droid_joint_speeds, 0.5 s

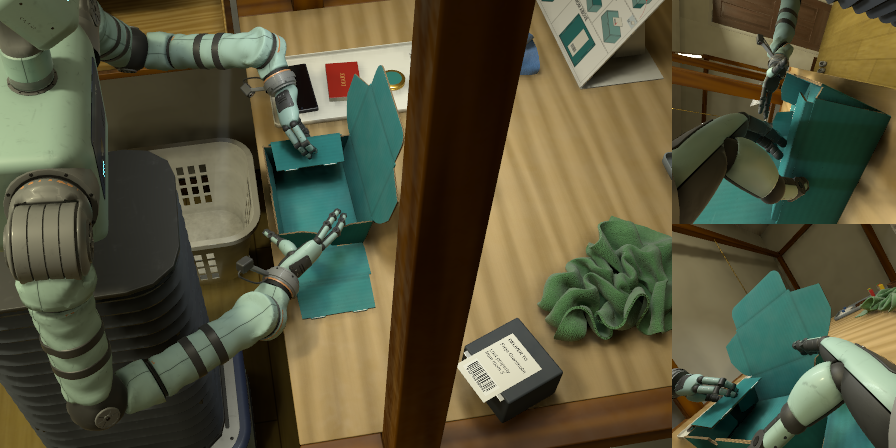R joints -1 18 -23 105 111 -32 -2, 384 -30 889, 0 99 -12, 98 2 18, 81, tips 12 -23 97, 21 109 93, 3 117 96. L joints 11 38 -12 108 104 -71 -67, 429 173 870, 48 -31 -82, 12 95 -29, 39, tips 13 -18 104, 15 -74 105, 3 -65 105. Torso joints 274. Base. Camera 309 -953 2082, 9 60 -79, 99 -17 -1

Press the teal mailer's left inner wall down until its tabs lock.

[0.05, -0.05, 0.03, -0.12, 0.08, -0.06, -0.08, 0.00, 0.000, 0.000, 0.000, 0.000, 0.000, 0.000, 0.000, 0.000, 0.000, 0.00, 0.02, 0.00, 0.03, 0.00, 0.00, 0.04, 0.39, -0.003, 0.053, 0.008, 0.001, -0.023, 0.002, 0.001, -0.028, 0.004, 0.000, 0.000, 0.000, 0.000]
